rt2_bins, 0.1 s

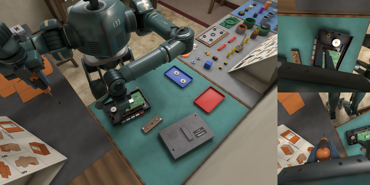R 291 -295 250, -3 0 -100, -3 100 0, 32. L 412 -46 63, 0 0 -100, -100 -8 0, 8. Base. Camera 756 -77 676, -53 18 -83, 39 92 -5

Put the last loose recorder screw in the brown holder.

0 128 128 128 128 128 128 254 128 128 128 128 128 128 255 128 128 128
